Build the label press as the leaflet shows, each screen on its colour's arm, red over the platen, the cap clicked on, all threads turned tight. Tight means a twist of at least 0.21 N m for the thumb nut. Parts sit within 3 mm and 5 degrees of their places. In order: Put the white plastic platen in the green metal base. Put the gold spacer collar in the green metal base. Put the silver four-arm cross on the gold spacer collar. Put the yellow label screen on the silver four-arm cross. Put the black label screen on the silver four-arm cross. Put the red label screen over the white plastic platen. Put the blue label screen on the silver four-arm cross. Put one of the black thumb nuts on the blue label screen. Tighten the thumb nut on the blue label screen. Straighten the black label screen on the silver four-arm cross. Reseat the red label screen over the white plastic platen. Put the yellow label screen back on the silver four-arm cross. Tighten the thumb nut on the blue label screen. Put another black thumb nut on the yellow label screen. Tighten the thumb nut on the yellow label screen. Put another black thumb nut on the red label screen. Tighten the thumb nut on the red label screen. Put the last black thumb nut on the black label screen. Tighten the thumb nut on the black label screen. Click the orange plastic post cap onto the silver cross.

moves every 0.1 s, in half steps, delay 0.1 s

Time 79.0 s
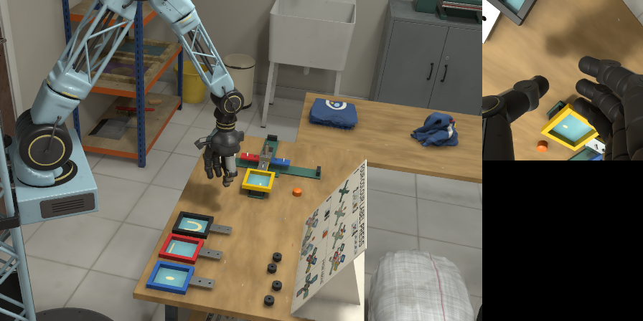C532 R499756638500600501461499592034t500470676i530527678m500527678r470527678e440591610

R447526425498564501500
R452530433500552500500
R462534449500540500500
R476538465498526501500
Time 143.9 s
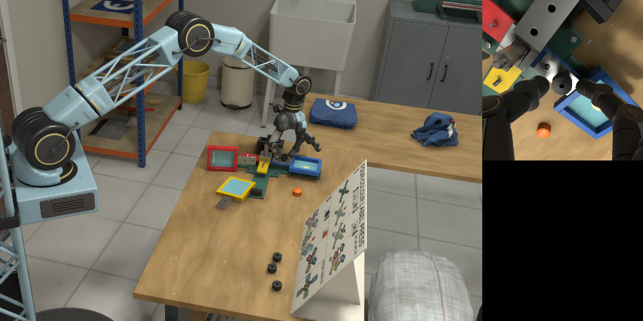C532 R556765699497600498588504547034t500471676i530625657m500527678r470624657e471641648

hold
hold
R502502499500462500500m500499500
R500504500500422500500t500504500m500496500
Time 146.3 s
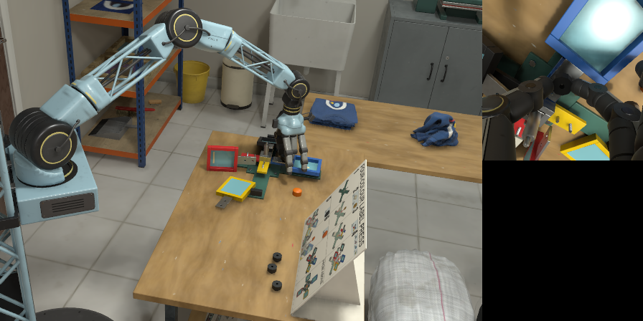C532 R556766699498600504532504405020t500476675i530596676m500520677r470596676e461643661

R500498500499594498500
R500498500500580500500
R500498500502546499500
hold
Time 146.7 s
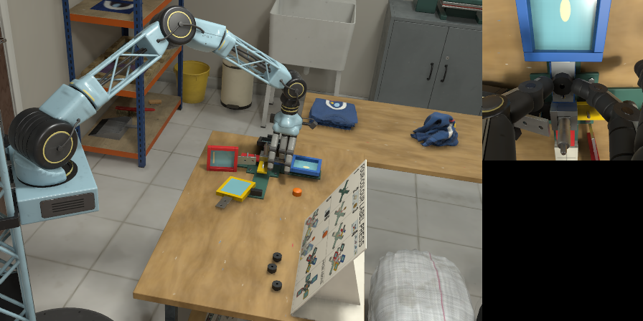C532 R556766699501600503468504405020t500477675i530595676m500520677r470594676e457644666

hold
hold
R502498499500496500500t500510497m500483494
R502498499500494500500t500502499m500497499
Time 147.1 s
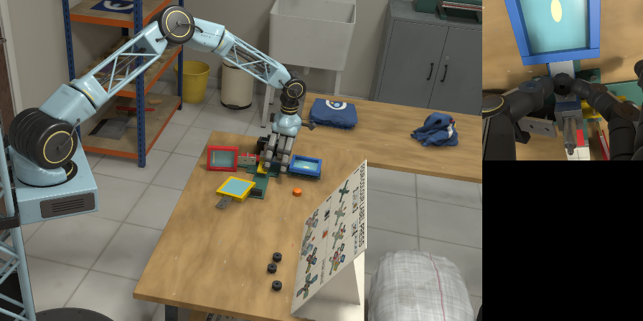C532 R556766699502600504462504408020t500477675i530595676m500520677r470594676e456644667

R502498499500494500500t500499500m500501500
R500498497500492500500
R499498498500488500500t500499500
R499500498500480500500t500499500m500500499
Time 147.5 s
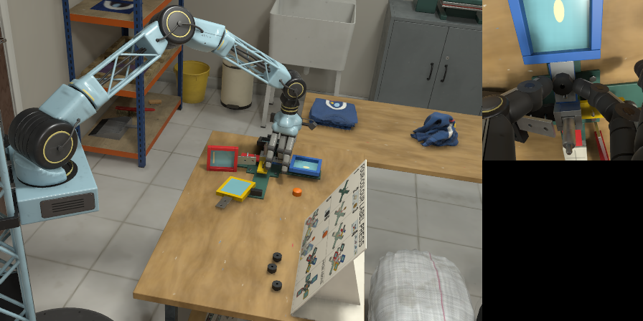C532 R556766699501600504465504406024t500475675i530595676m500522678r470594676e456644666

R500498500498452501500t500497500m500503500
R502494499498422501500t500496500m500503500
R502492499500408500500t500497500i500502499m500503500r500502499
R502494499501406502500t500499500i500515492m500503500r500515492e519492473
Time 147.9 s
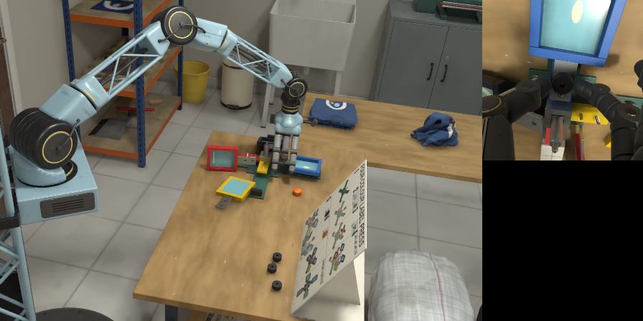C532 R556765699500600503498503400028t500472675i530595676m500524678r470594676e459643663

R501496502501406502500i500522487r500517491
R501500502500406500500t500499500i500522486r500516490
R502500499500404500500i500514490r500515489
R500500500500402500500i500509493r500513491
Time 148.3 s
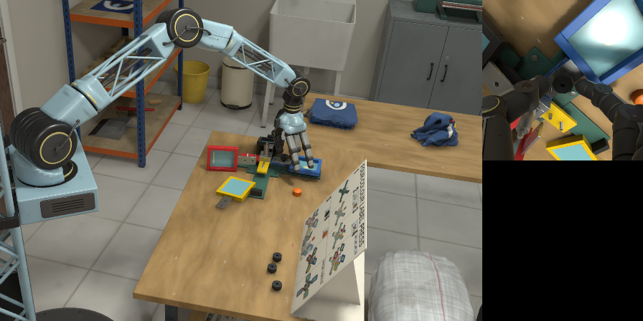C532 R556765699498600503562503422032t500471675i530615665m500527678r470610668e463642658

R501502502500402500500
R501502502500404503500i500503497r500505496
R500502500500404503500i500503497r500502498
R502504499500418500500
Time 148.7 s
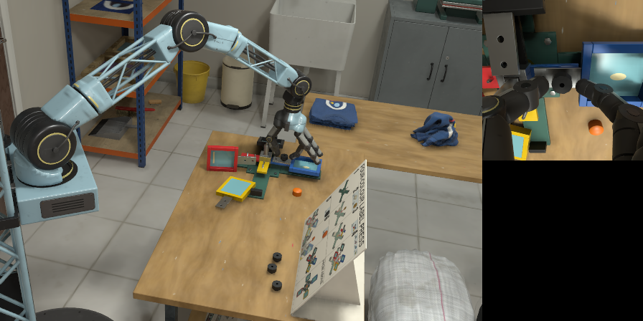C532 R556765699496600501598504482033t500470675i530622659m500527678r470623659e467642653

R498500501500454500500i500504496
R497498500500486500500
R500500500
Ri500503497
